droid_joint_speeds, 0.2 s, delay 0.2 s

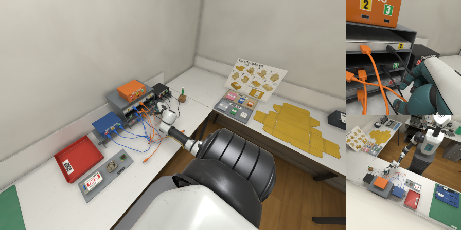R joints 0 25 88 -17 -31 76, 524 -438 125, 57 7 -82, 62 -69 38, 10, tips 15 29 124, 16 65 126, 7 43 74, -10 40 66, -21 39 59. Torso joints 447. Base. Head -50 48. Camera 42 -65 748, 43 -51 -75, -77 -64 0

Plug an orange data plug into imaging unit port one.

[0.02, -0.02, -0.03, -0.01, 0.01, -0.01, 0.90, 0.000, 0.000, 0.000, 0.000, 0.000, 0.000, 0.000, 0.000, 0.000, 0.000, 0.000, 0.000, 0.000, 0.000, 0.000, 0.000, 0.000, 0.000, 0.00, 0.00, 0.00]
